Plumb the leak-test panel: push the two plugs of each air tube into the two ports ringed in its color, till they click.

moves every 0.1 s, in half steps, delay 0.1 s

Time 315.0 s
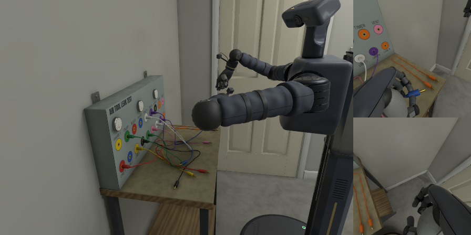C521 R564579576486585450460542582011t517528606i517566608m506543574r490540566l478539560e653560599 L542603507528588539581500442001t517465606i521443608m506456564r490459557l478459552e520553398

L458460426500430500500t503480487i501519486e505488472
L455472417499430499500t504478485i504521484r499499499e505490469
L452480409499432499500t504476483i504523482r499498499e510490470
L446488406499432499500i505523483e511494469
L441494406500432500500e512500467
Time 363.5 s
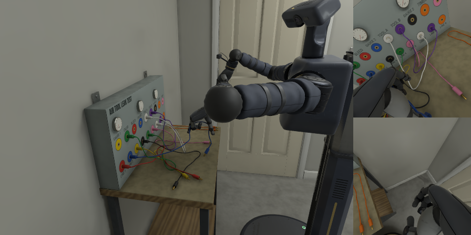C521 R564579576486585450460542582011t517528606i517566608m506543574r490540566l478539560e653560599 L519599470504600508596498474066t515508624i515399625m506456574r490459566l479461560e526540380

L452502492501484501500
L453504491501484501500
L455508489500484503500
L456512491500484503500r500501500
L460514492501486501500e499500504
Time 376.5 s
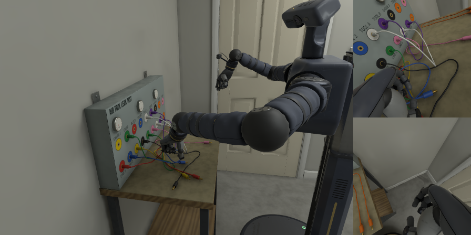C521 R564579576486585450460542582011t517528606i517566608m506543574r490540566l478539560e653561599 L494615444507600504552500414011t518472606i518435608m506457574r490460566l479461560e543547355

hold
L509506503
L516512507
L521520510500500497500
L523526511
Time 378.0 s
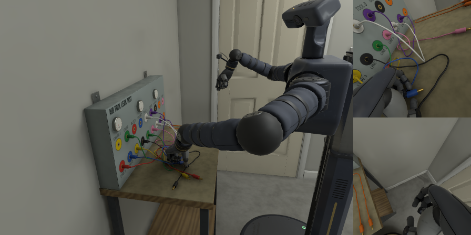C521 R564579576486585450460542582011t517528606i517566608m506543574r490540566l478539560e653561599 L498626447508600505552500414011t518472606i518435608m506457574r490460566l479461560e541550358

hold
hold
L496502499501502499500
L493502499503504497500
L494500500501504496500
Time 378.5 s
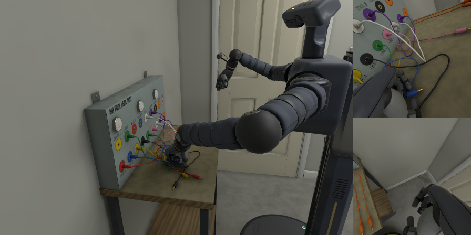C521 R564579576486585450460542582011t517528606i517566608m506543574r490540566l478539560e653561599 L498626447509599506551500414011t518472606i518435608m506457574r490460566l479461560e541549358

L494500500501504496500
hold
hold
hold
L499502499
L497504497
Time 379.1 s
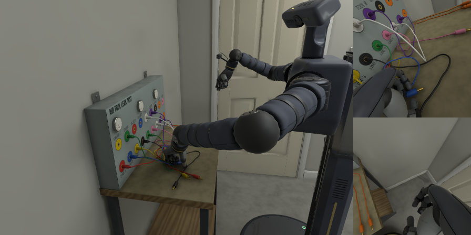C521 R564579576486585450460542582011t517528606i517566608m506543574r490540566l478539560e653561599 L497626447511599506549500413011t518472606i518435608m506457574r490460566l479461560e540550359

hold
hold
hold
hold
Lt500495500i501505500
hold
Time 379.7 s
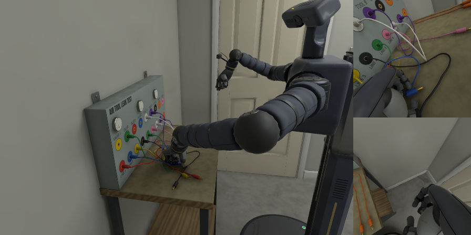C521 R564579576486585450460542582011t517528606i517566608m506543574r490540566l478539560e653561599 L497627446511599506549500413011t518472606i518435608m506457574r490460566l479461560e540550359

Li500505500
Li500505500
Lt500499500i500505500
Lt500498500i500501500
Lt501492496i502509495m500500499r500500498l500500499
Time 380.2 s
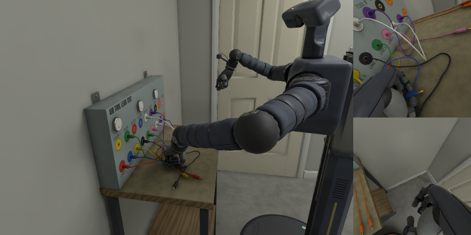C521 R564579576486585450460542582011t517528606i517566608m506543574r490540566l478539560e653561599 L497627446511599506549500413003t518467606i518441608m506457574r490460566l479461560e540550359

Lt502482489i504518488m500500497r500500497l501500497
Lt504476483i506524482
Lt503476484m500500497r500500497
L500496500t502478486i505522485m500500497r500500497l501500497
L500488500t501481489i504519488m500500497
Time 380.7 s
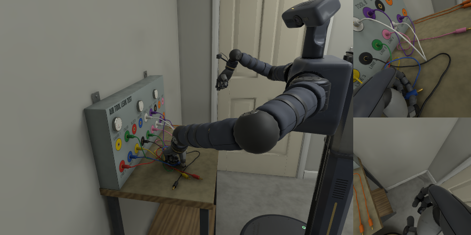C521 R564579576486585450460542582011t517528606i517566608m506543574r490540566l478539560e653561599 L497627446511599506549500413000t519465606i518443608m507457571r491460563l479461557e540550359

L500476500t501485491i503516490m500500497r500500497
L500466500t501488494i503513493m500500497r499500497l500500498
L500468500m500500497l500500498
Lt501488493m500500497r500499497l500500498
hold
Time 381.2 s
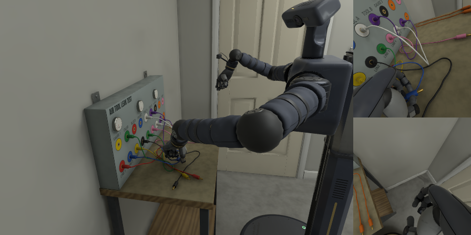C521 R564579576486585450460542582011t517528606i517566608m506543574r490540566l478539560e653561599 L497620446511599506549500413000t518465607i518443608m507457566r490460559l479461553e542548357

L500500500m500499498l500499499
hold
Lm500499498r499499499l500499499
hold
hold
Lr500498499l500499499e504516499
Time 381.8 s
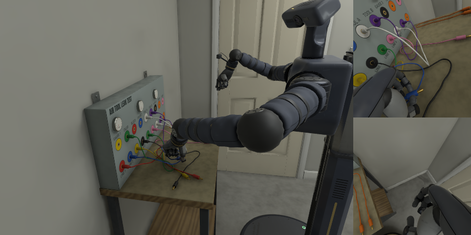C521 R564579576486585450460542582011t517528606i517566608m506543574r490540566l478539560e653561599 L497620446511599506549500413001t519465607i518443609m507455563r490459556l479459551e541548357

Le506528497
Le507528496
Le507524496
Le508526494
Le508532497
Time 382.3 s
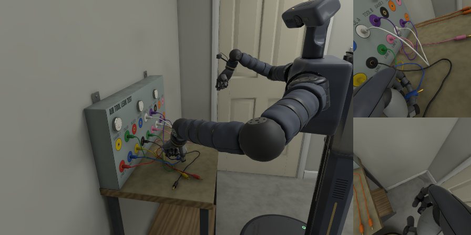C521 R564579576486585450460542582011t517528606i517566608m506543574r490540566l478539560e653561599 L497620446511599506549500413001t519465607i518443609m507455563r490457556l478459550e543555356

Le507528498
Le507524498
Le507532501
Le508532500
L500500500499500501500e507534504
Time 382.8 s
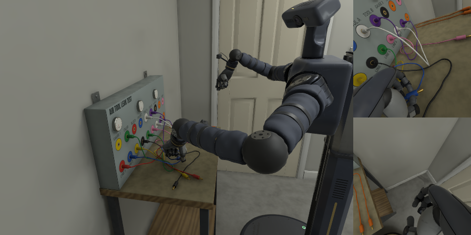C521 R564579576486585450460542582011t517528606i517566608m506543574r490540566l478539560e653561599 L497620446511599506549500413001t519465607i518443609m507455563r490457556l478459550e545564356

Le509534503
Le510536504
Le510540507
Le511542508
Le511546511
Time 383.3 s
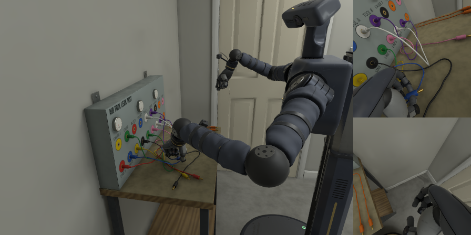C521 R564579576486585450460542582011t517528606i517566608m506543574r490540566l478539560e653561599 L497620446511599506549500413001t519465607i518443609m507455563r490457556l478459550e548574357

Le513550515
Le514554520
Le514550520
hold
L500500500
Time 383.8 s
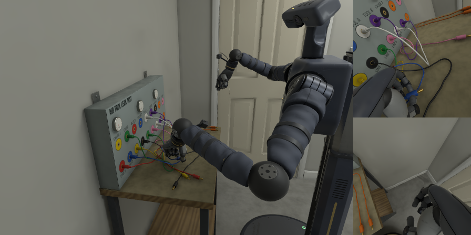C521 R564579576486585450460542582011t517528606i517566608m506543574r490540566l478539560e653561599 L497620446511599506549500413001t519465607i518443609m507455563r490457556l478459550e551586361

hold
hold
hold
L501484501499498499500
L504466501499494499500
L503442503497490497500
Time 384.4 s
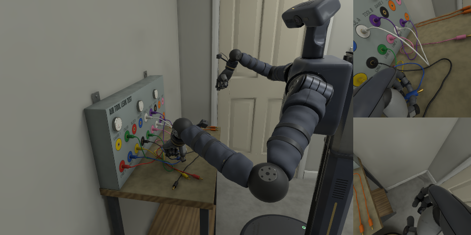C521 R564579576486585450460542582011t517528606i517566608m506543574r490540566l478539560e653561599 L497618446511599505550499413001t519465607i518443609m507455563r490457556l478459550e551585361

L504422504496482493500
L504404507493468487500
L503402511490454482500
L500420514490444476500t500486492i503515491
L496442513490440473500t501484490i504517489
